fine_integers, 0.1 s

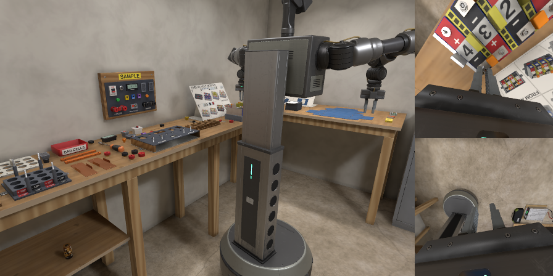R 501 -290 1033, 0 0 -100, 38 -92 0, 27. L 510 671 994, 0 0 -100, -66 75 0, 9. Base. Camera -1126 -726 1321, 63 71 -30, 75 -67 0
50088,-29014,103253,-30808,-6104,8,2684,51014,67059,99361,11117,-29369,-6,909,0,0,0

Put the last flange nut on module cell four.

50077,-29031,103257,-30806,-6104,6,2684,51063,67048,99143,11092,-29382,-5,13,2,0,-2
